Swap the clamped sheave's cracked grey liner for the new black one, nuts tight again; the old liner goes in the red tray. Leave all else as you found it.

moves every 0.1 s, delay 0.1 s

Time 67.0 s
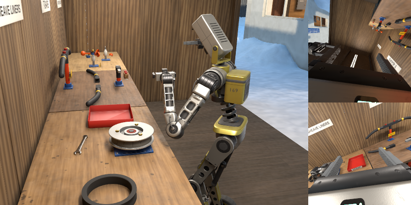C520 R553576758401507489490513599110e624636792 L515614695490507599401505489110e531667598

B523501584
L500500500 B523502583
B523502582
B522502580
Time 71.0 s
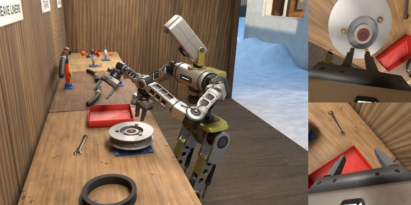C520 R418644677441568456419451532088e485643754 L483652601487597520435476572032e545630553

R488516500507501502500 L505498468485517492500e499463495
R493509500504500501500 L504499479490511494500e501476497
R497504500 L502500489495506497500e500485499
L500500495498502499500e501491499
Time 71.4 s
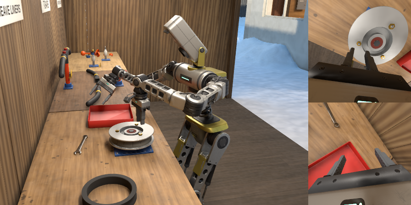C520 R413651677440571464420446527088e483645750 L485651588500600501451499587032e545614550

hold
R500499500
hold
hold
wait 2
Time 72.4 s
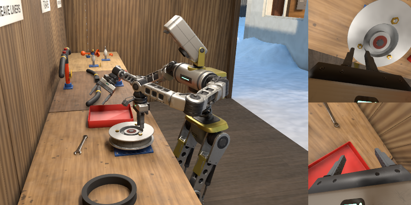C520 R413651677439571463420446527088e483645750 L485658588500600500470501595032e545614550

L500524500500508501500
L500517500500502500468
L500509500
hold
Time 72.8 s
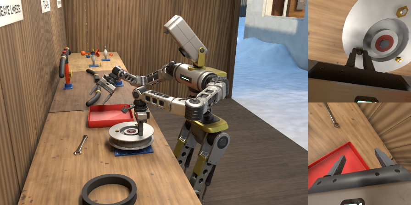C520 R413651677439571463420446527088e483645750 L485668588500600500480500598016e546619550

L500502500500500500500
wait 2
L500502500500483500500
L500502500500464500500
L500502500500452500500
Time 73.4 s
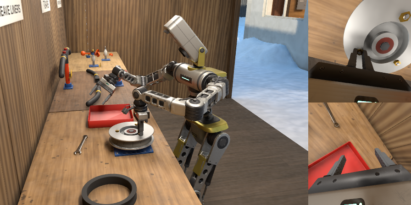C520 R413651677439571463420446527088e483645750 L485668588500600499464500593016e546619550

L500502500500447500500
L500502500500445500500
L500502500500444501500
L500502500500444501500
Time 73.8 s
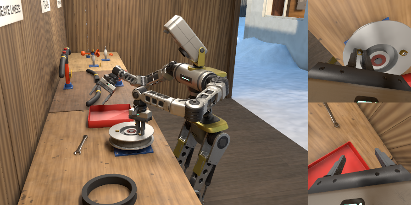C520 R413651677439571463420446527088e483645750 L485668588500600499409500541016e545620550

L500502500501444500500
L500502500501444500500
L500502500500444500500
L500502500500444500500
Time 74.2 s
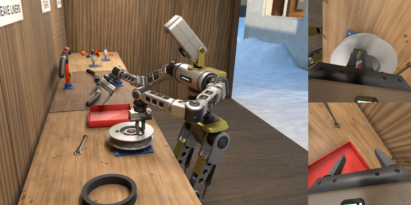C520 R413651677439571463420446527088e483645750 L485667588500600500408500461016e545622550

L500502500500444500500
L500502500500445501500
L501502500500445501500
L501502500500444500500
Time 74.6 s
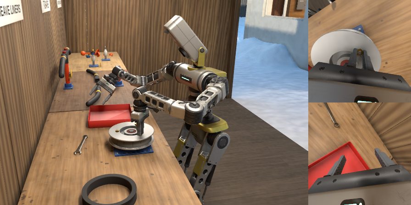C520 R413651677439571463420446527088e483645750 L485667588499600500466499406016e545623551

L501502500500444500500
L501502500501444500500
L501502500501444500500
L501501501500444500500
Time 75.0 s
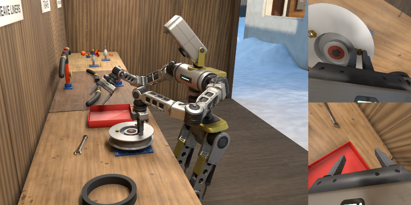C520 R413651677439571463420446527088e483645750 L485667588499600500546500411016e545625551

L501501501500444500500
L500501501501444500500e500495499
L500501501501444500500
L500501501501445500500
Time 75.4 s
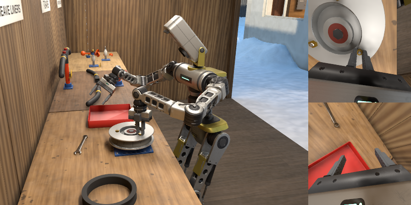C520 R413651677439571463420446527088e483645750 L485667588500600499597500475016e545625551

L500501501501446500500
L500501501501450501500
L500502501500458501510
L500502501500475500509
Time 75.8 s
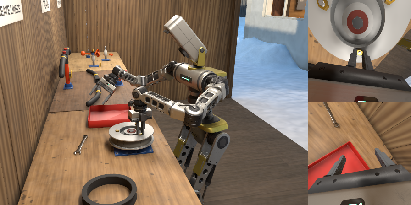C520 R413651677439571463420446527088e483645750 L485667588500600499587501549016e545626552

hold
hold
hold
hold
L500499500500517500500
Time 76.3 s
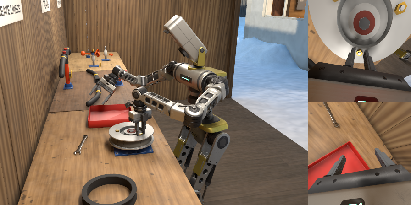C520 R413651677439571463420446527088e483645750 L485668588500600499579500561025e545627552

L500499500500535500500
L500500500500547500500
L500500500500553500500
L500500500500555500500
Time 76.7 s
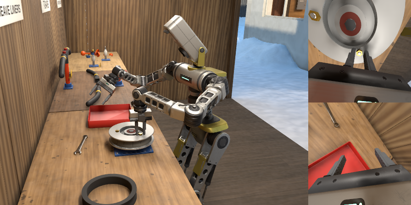C520 R413651677439571463420446527088e483645750 L485668588500600500599500511025e545626552

L500500499500555500500
L500500499500556500500
L500500500500556500500
L500500501500556500500
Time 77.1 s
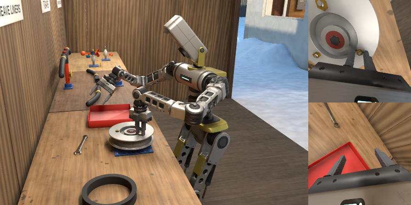C520 R413651677439571463420446527088e483645750 L485668588500600500574500433025e546624551

L500500500499555500500
L500500500499555500500
L500500500500556499500
L500500500500556499500
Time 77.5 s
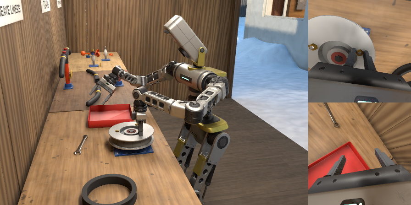C520 R413651677439571463420446527088e483645750 L485668588500600499501499400025e546623550

L500500500500556500500
L500500500500556500500
L500500500500555500500
L500500500500555500500
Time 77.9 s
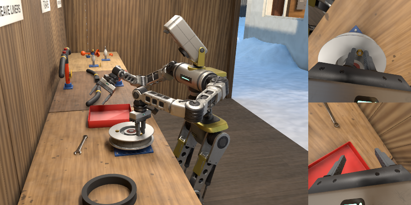C520 R413651677439571463420446527088e483645750 L485668588500600499426499433025e546621550

L500500500500556500500
L500500500500556500500
L500500500500556499500
L500500500500556499500
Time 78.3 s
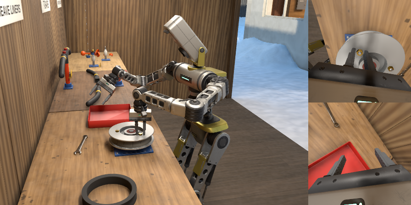C520 R413651677439571463420446527088e483645750 L485668588499600500401499510025e546620550

L500500500500555500500
L500500500500555500500
L500500500500555500500
L499500500500550500500
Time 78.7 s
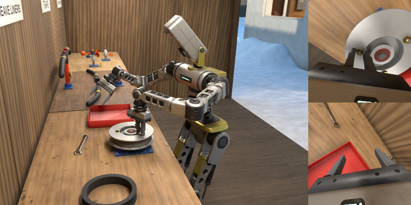C520 R413651677439571463420446527088e483645750 L485668588500600500441500581025e546619550

L500500500499542500500
L500499500499525500500
hold
L500500500
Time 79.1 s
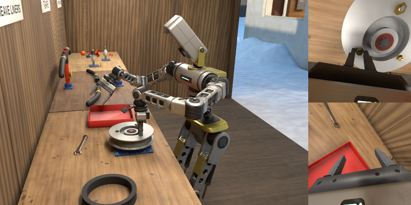C520 R413651677439571463420446527088e483645750 L485667588500600499487501599025e546618550

L500501500500500500483
hold
L500500500
hold
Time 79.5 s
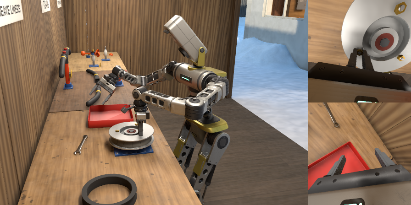C520 R413651677439571463420446527088e483645750 L485668588500600499487501599016e546618550

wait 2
L500500500501482500500
L500500500501464500500
L500500500500453500500
L500500500500448500500e500499500
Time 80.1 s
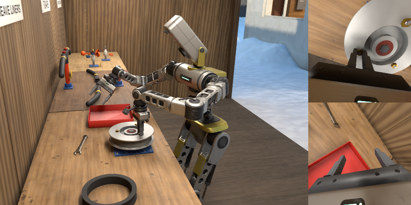C520 R413651677439571463420446527088e483645750 L485668588500600499454500589016e546618550

L500500500500445501500
L500500500500444501500
L500500500500444500500
L500500500500444500500
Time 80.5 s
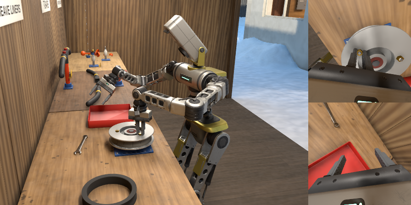C520 R413651677439571463420446527088e483645750 L485668588500600499403500526016e545619550

L500500500500444501500
L500500500500445501500
L500500500500445501500
L500500500500444501500
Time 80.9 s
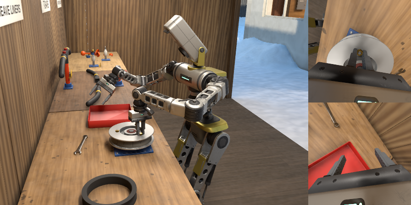C520 R413651677439571463420446527088e483645750 L485668588500600499416500446016e545620550

L500500500500444501500
L500500500500444501500
L500500500500444501500
L500500500500445500500
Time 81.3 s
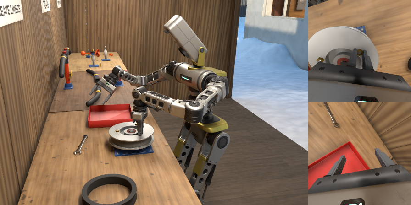C520 R413651677439571463420446527088e483645750 L485667588500600499485499401016e545622550

L500500500500445500500
L500500500500444501500
L500500500500444501500
L500500500500444500500e500501500
